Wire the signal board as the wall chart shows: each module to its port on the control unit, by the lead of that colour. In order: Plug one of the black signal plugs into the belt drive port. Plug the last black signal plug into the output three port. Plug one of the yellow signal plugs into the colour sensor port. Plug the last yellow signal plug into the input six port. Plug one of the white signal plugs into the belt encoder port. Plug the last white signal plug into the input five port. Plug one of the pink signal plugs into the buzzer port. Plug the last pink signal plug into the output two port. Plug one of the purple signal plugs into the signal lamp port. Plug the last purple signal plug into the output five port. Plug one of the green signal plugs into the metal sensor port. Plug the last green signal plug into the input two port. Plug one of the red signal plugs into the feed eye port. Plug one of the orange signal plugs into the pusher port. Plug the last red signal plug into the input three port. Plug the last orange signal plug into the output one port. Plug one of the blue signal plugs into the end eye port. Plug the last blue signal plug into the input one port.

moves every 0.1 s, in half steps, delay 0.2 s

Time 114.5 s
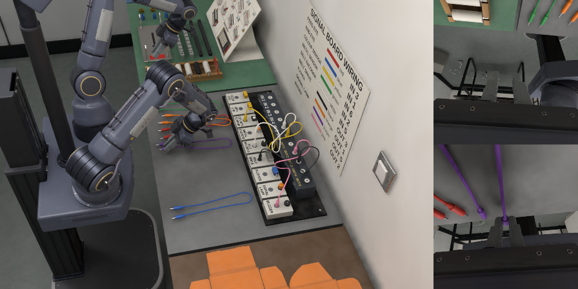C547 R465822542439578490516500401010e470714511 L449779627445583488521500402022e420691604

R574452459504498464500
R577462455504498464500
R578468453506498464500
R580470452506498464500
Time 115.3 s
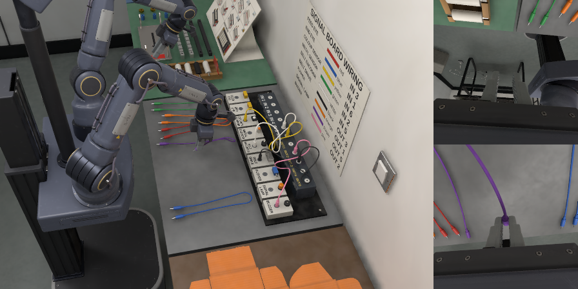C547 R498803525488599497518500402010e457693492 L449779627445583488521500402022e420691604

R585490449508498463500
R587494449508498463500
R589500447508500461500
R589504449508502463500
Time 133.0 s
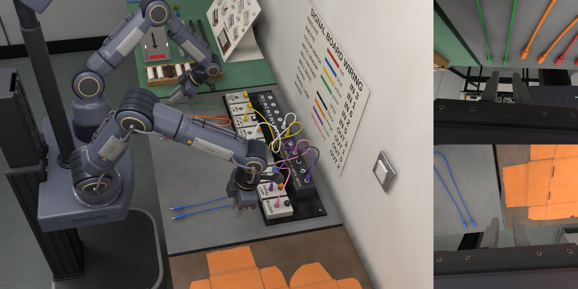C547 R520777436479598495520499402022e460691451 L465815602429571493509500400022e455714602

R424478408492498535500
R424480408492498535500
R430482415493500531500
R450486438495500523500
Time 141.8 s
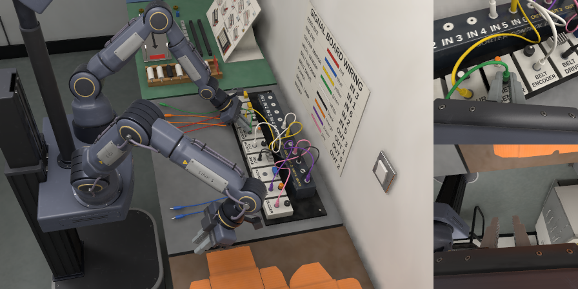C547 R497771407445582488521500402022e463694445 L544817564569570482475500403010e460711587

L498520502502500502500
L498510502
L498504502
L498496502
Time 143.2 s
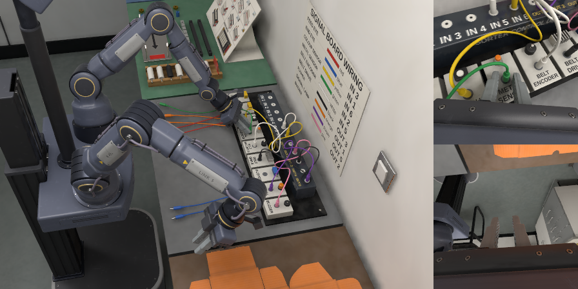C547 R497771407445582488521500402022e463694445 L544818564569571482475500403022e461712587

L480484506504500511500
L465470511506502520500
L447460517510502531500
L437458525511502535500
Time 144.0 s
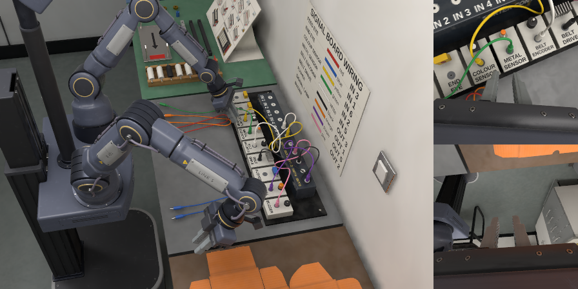C547 R497771407445582488521500402022e463694445 L528808570543590490473502404022e450701587

L432486539512502537500e487492505
L432490541512502537500e494494501
L434494539511502535500e498498500
L434498541510502537500
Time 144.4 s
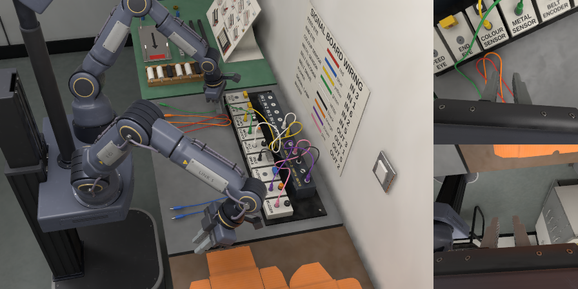C547 R497771407445582488521500402022e463694445 L514805577517599498471503404022e444697588

L432500543512502539500
L434504543512502537500
L434508543512504537500
L436510541513502535500
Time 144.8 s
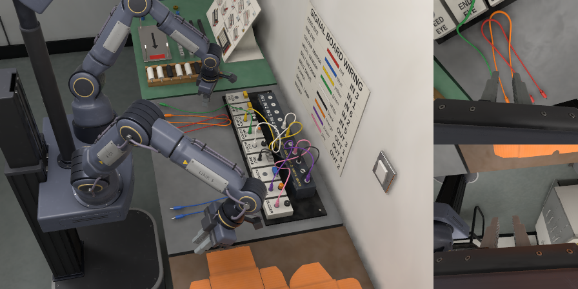C547 R497771407445582488521500402022e463694445 L500804586490599506469502405022e444697588

L434514543512502537500
L436516541512502537500
L438518540512502537500
L438522540513502535500
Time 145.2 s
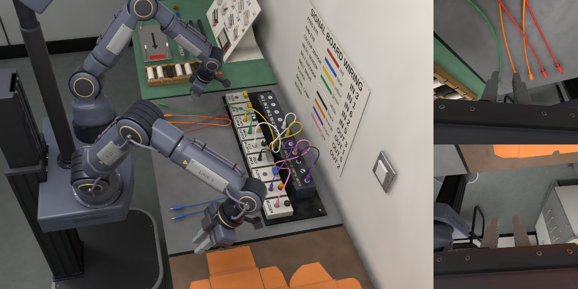C547 R497771407445582488521500402022e463694445 L486807595463592515466502406022e448700588

L439528538513502535500
L446528531511502533500
L461522520507502526500
L479512512505502513500
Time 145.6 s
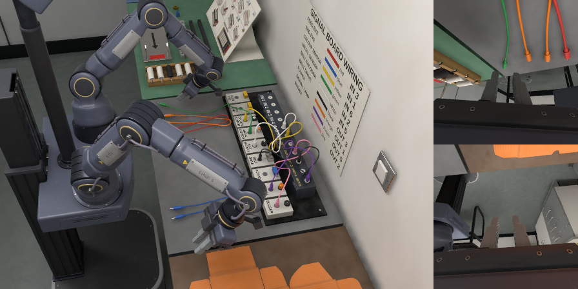C547 R497771407445583488521500402022e463694445 L473812603441577523464501407022e456706588

L489506506
L496502501500500500500
hold
hold
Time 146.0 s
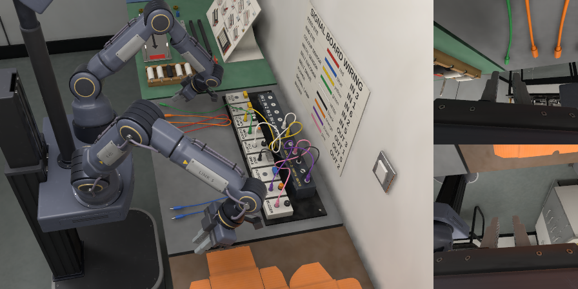C547 R497771407445582488521500402022e463694445 L469815605434570526463501407022e460711587

L498498500500500500500
L496500501
L480508506500498500500
L462518514
L447534519500496500500
L442548520
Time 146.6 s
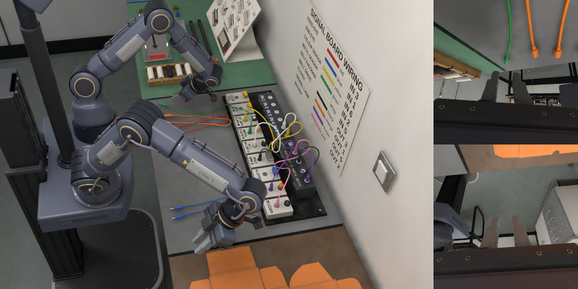C547 R497771407445582488521500402022e463694445 L468816606434571526464500407022e460711587

L456550515498498500500
L474544509
L489528504
L496516501
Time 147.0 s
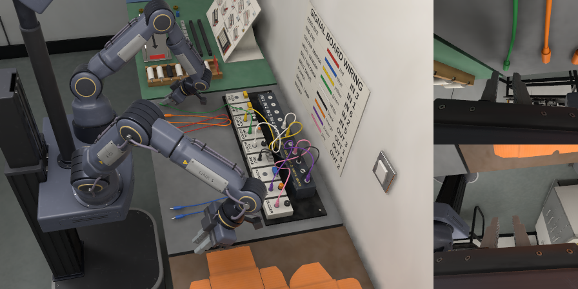C547 R497771407445582488521500402022e463694445 L457825609433571524466500406022e461714591

hold
hold
L498500500500500500478
hold
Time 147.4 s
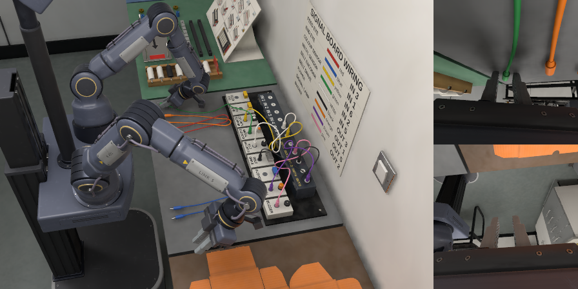C547 R497771407445582488521500402022e463694445 L456829610433571524466500406022e462717592

hold
hold
hold
hold
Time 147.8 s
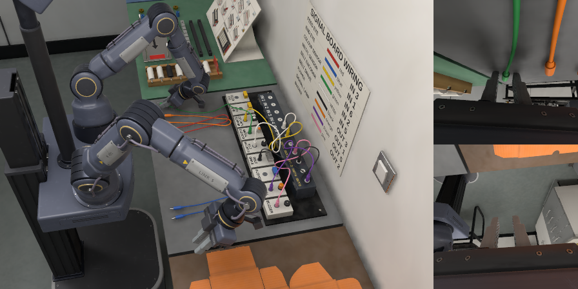C547 R497771407445582488521500402022e463694445 L456829610433571524466500406020e462717592

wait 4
L500498500
hold
hold
hold
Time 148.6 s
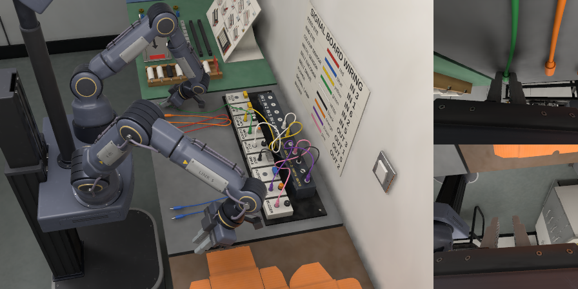C547 R497771407445582488521500402022e463694445 L456829610433571524466500406011e463717592

L510478500499498494500
L528456502497498485500
L551436501495498476500
L568426496494496470500
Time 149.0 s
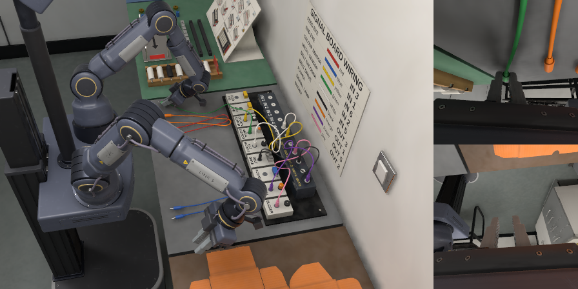C547 R497771407445582488521500402022e463694445 L458826610436573523467500406011e461715592

L587424494493494466500
L593432493493496466500
L600438491493496466500
L603442489493496464500
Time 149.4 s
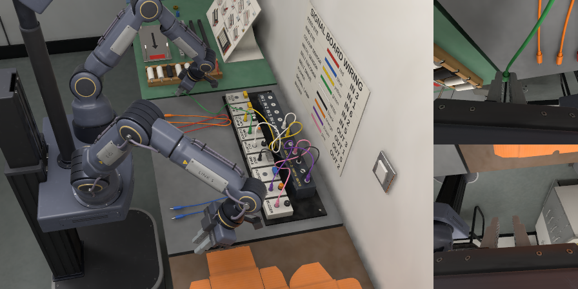C547 R497771407445582488521500402022e463694445 L474811609453586518470503405011e450703592

L603448489491496463500
L607448488492496461500
L609452487492496461500
L611454487492496461500
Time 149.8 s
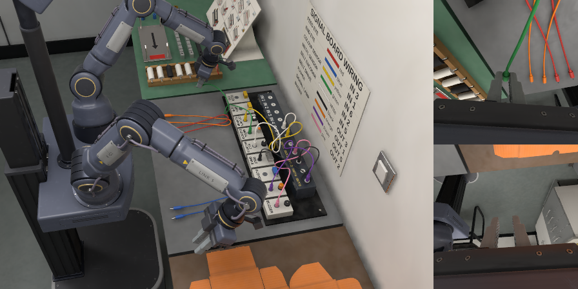C547 R497771407445582488521500402022e463694445 L497799606477597511474505404011e445699593

L609458487491496463500
L612460485492496461500
L612464485492496461500
L614468485490496461500
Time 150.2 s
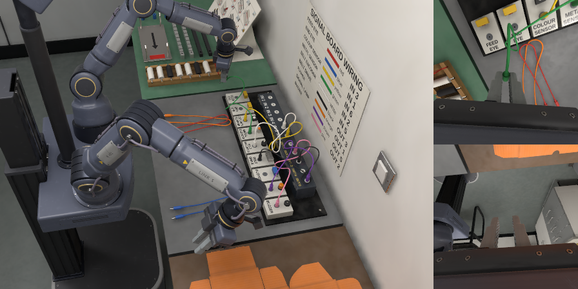C547 R497771407445582488521500402022e463694445 L521789603504600505478506403011e446700593

L614476485490496461500
L614482485492494459500
L612496483492492459500
L606514484492492461500
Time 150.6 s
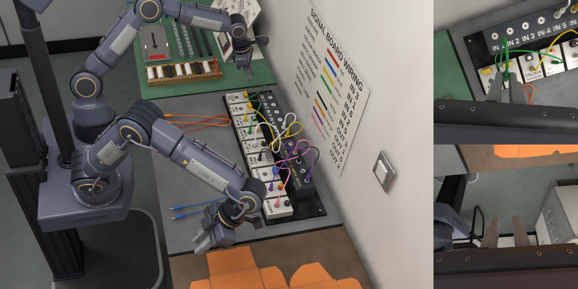C547 R497771407445582488521500402022e463694445 L547783600532595499483505402011e452705593

L587546486490492461500
L557572490491492463500
L526582495495492468500
L503578497495494474500
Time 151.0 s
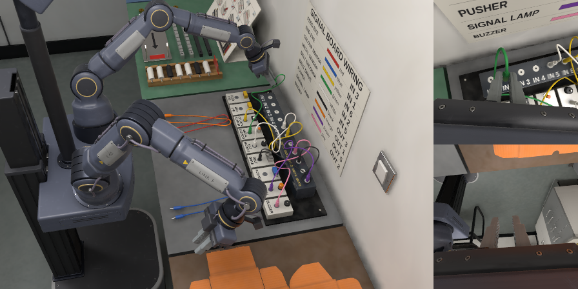C547 R497771407445582488521500402022e463694445 L569791597559581496491502400011e460715594

L492556500496496483500
L490534498498498489500
hold
L496504499
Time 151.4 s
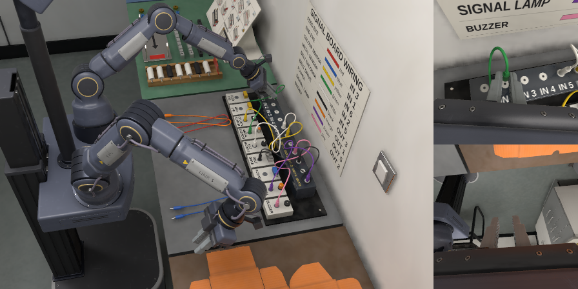C547 R497771407445582488521500402022e463694445 L569803596570572496495500400011e461719597

hold
hold
L496506501
L496516501
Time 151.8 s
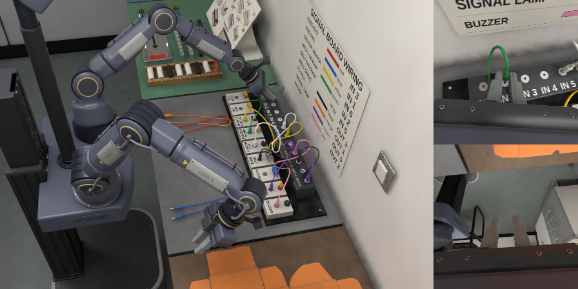C547 R497771407445582488521500402022e463694445 L569804596570571497495500400011e462719597

L496520499
L498518500
hold
L498504502498500500500
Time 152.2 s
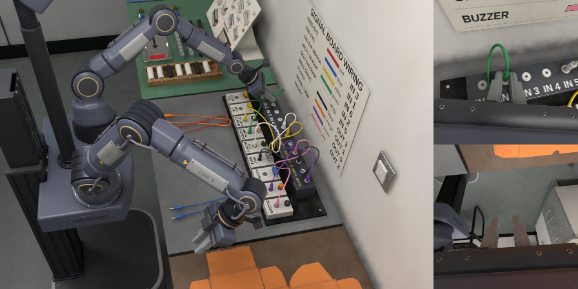C547 R497771407445582488521500402022e463694445 L569807596570571497495500400011e462721598

hold
hold
L498510500
L498518500
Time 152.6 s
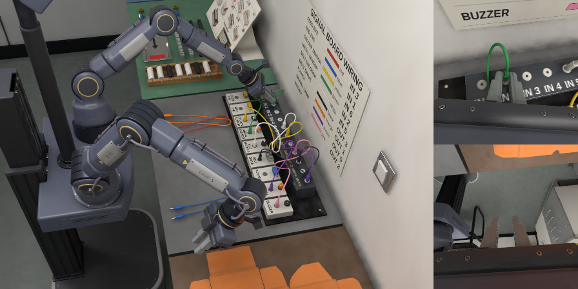C547 R497771407445582488521500402022e463694445 L569808596571571496495500400011e463722599

L498522500
L498522502
L498520502
hold
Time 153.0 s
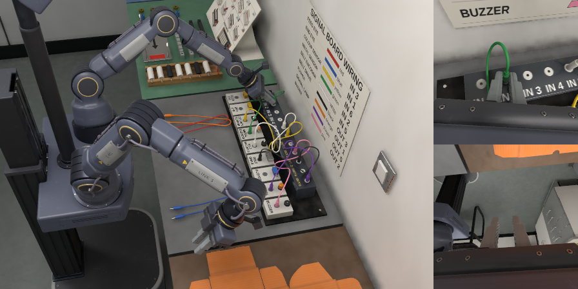C547 R497771407445583488521500402022e463694445 L569810596571570496495500400011e463723599

L498504502
L498498502
L498496502
hold
hold
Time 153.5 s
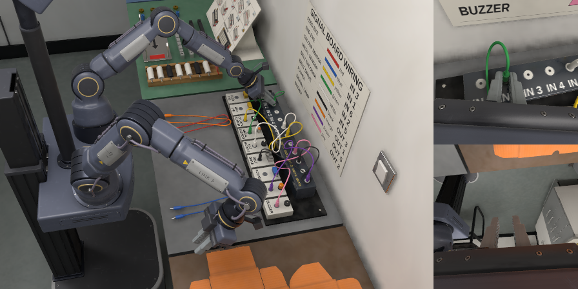C547 R497771407445582488521500402022e463695445 L569811596571571496495500400011e463723599

hold
L496496499500500500515
L496496499500500500511
hold
hold
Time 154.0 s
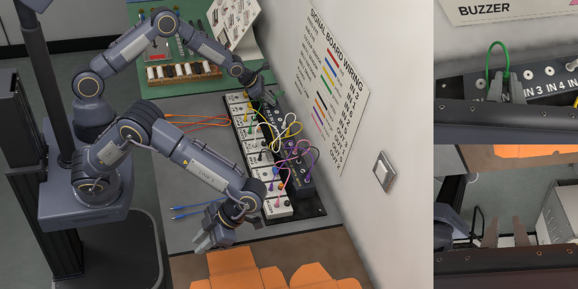C547 R497771407445582488521500402022e463694445 L569810596570571496495500400014e463723599

L496496501
L484486501500498508500
L467474501498496518500
L447464499497496526500
